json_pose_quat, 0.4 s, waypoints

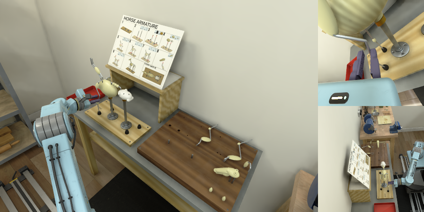R 507 585 105, 97 -9 -21, -18 -86 -47, 16. Base. Camera 65 -161 714, 64 47 -61, 62 -78 6
{"arm": {"position": [0.507, 0.585, 0.105], "rotation": [0.127, -0.744, 0.227, -0.615], "gripper": 0.016}, "base": [0.000, 0.000, 0.000]}

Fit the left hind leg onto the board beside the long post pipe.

{"arm": {"position": [0.491, 0.582, 0.107], "rotation": [0.129, -0.746, 0.226, -0.613], "gripper": 0.015}}
